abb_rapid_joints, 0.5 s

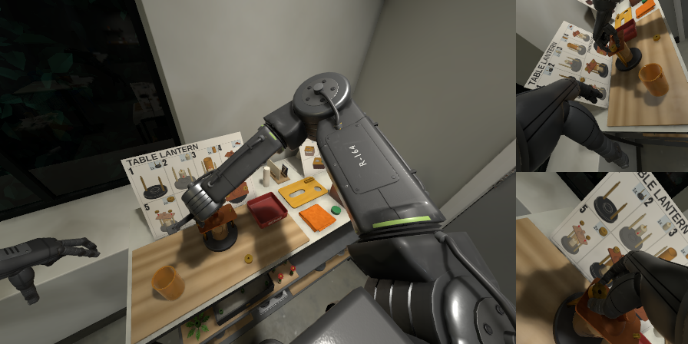R joints 115 21 -128 118 55 -57 104, 485 -36 138, -1 -1 -100, 99 13 -1, 10, tips 13 23 104, 13 56 105, 5 36 55, -8 34 50, -18 33 45. L joints 120 76 -121 121 107 -49 -20, 439 235 206, 0 0 -100, -53 85 0, 81, tips 13 11 103, 20 -89 104, 5 -90 105, -9 -34 55, -18 -33 50. Torso joints 771. Base. Camera 128 -40 591, 67 -37 -64, -49 -87 0
T_ROB_R: MoveAbsJ [114.7,21.4,-127.6,118.2,55.4,-56.7,104.1], vmax, fine, tool0;
T_ROB_R: g_MoveTo 10.3;
T_ROB_R: Set_thumb [13.5,23.2,104.3];
T_ROB_R: Set_index [12.7,55.8,105.5];
T_ROB_R: Set_middle [5.1,36.4,54.8];
T_ROB_R: Set_ring [-7.9,33.8,50.3];
T_ROB_R: Set_little [-17.6,32.8,45.4];
T_ROB_L: MoveAbsJ [119.8,75.7,-120.8,121.1,106.9,-49.3,-19.8], vmax, fine, tool0;
T_ROB_L: g_MoveTo 80.6;
T_ROB_L: Set_thumb [12.7,10.6,103.2];
T_ROB_L: Set_index [19.9,-88.9,104.3];
T_ROB_L: Set_middle [5.3,-89.5,105.2];
T_ROB_L: Set_ring [-8.6,-33.6,55.3];
T_ROB_L: Set_little [-18.2,-33.0,50.4];
Set_torso [771.0];
Set_base [0.0,0.0,0.0];

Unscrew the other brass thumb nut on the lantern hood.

T_ROB_R: MoveAbsJ [113.9,31.4,-130.5,110.3,90.8,-21.7,15.6], vmax, fine, tool0;
T_ROB_R: g_MoveTo 0.0;
T_ROB_R: Set_thumb [13.7,36.3,100.6];
T_ROB_R: Set_index [14.7,42.5,101.6];
T_ROB_R: Set_middle [5.0,36.8,53.3];
T_ROB_R: Set_ring [-7.9,34.3,48.4];
T_ROB_R: Set_little [-17.5,33.7,44.0];
T_ROB_L: MoveAbsJ [119.9,75.7,-120.8,121.2,106.9,-49.5,-19.7], vmax, fine, tool0;
T_ROB_L: Set_thumb [12.7,10.3,103.3];
T_ROB_L: Set_middle [4.8,-89.6,105.2];
T_ROB_L: Set_ring [-8.7,-34.0,55.4];
T_ROB_L: Set_little [-17.9,-33.0,50.4];
Set_base [-0.1,-0.1,0.0];
